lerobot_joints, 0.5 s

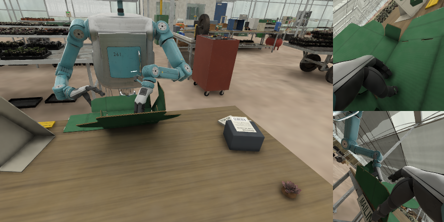R joints -12 31 -1 111 125 -47 -96, 384 -160 879, 44 70 -56, 29 48 83, 96, tips 15 -12 123, 21 103 125, 4 107 125. L joints 45 24 -55 106 27 -74 33, 488 48 837, -2 -3 -100, -88 47 0, 34, tips 15 -21 124, 21 -70 125, 4 -71 124. Torso joints 292. Base. Camera 1249 -22 1287, -84 23 -49, 24 97 3
{"right_j1.pos": -12.1, "right_j2.pos": 31.0, "right_j3.pos": -1.0, "right_j4.pos": 110.8, "right_j5.pos": 124.9, "right_j6.pos": -47.1, "right_j7.pos": -96.1, "right_grip.pos": 100, "right_thumb_x.pos": 15.1, "right_thumb_y.pos": -12.1, "right_thumb_z.pos": 123.1, "right_index_x.pos": 21.3, "right_index_y.pos": 103.4, "right_index_z.pos": 125.0, "right_middle_x.pos": 4.0, "right_middle_y.pos": 106.9, "right_middle_z.pos": 125.4, "left_j1.pos": 44.7, "left_j2.pos": 24.1, "left_j3.pos": -54.8, "left_j4.pos": 106.4, "left_j5.pos": 27.2, "left_j6.pos": -73.8, "left_j7.pos": 32.6, "left_grip.pos": 36, "left_thumb_x.pos": 15.1, "left_thumb_y.pos": -21.3, "left_thumb_z.pos": 124.0, "left_index_x.pos": 20.8, "left_index_y.pos": -70.4, "left_index_z.pos": 124.9, "left_middle_x.pos": 3.9, "left_middle_y.pos": -70.8, "left_middle_z.pos": 124.5, "t1.pos": 291.9, "forward.pos": 0.0, "left.pos": 0.0, "turn_left.pos": 0.0}

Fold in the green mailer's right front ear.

{"right_j1.pos": 2.9, "right_j2.pos": 35.6, "right_j3.pos": -8.4, "right_j4.pos": 105.7, "right_j5.pos": 122.4, "right_j6.pos": -48.1, "right_j7.pos": -86.5, "right_grip.pos": 100, "right_thumb_x.pos": 14.8, "right_thumb_y.pos": -12.0, "right_thumb_z.pos": 122.6, "right_index_x.pos": 21.5, "right_index_y.pos": 105.6, "right_index_z.pos": 124.2, "right_middle_x.pos": 3.9, "right_middle_y.pos": 107.3, "right_middle_z.pos": 125.9, "left_j1.pos": 44.0, "left_j2.pos": 24.3, "left_j3.pos": -55.1, "left_j4.pos": 105.8, "left_j5.pos": 26.8, "left_j6.pos": -72.8, "left_j7.pos": 32.5, "left_grip.pos": 33, "left_thumb_x.pos": 15.1, "left_thumb_y.pos": -23.8, "left_thumb_z.pos": 124.0, "left_index_x.pos": 20.8, "left_index_y.pos": -70.3, "left_index_z.pos": 124.9, "left_middle_x.pos": 3.9, "left_middle_y.pos": -71.8, "left_middle_z.pos": 124.5, "t1.pos": 291.0, "forward.pos": 0.1, "left.pos": 0.0, "turn_left.pos": 0.0}
